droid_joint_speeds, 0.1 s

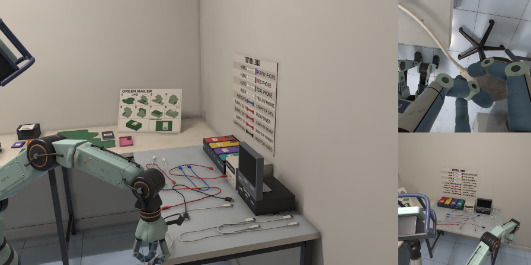R joints 36 39 55 8 75 74, 521 -359 22, 0 0 -100, -37 -93 0, 21, tips 0 29 102, 11 7 133, -13 1 133. Torso joints 74. Base. Camera 443 -1290 710, 22 93 -30, 97 -24 -2

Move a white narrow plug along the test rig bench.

[0.01, -0.02, -0.06, 0.00, 0.08, 0.00, 0.96, 0.000, 0.000, 0.000, 0.000, 0.000, 0.000, 0.000, 0.000, 0.000, 0.000, 0.000, 0.000, 0.00]
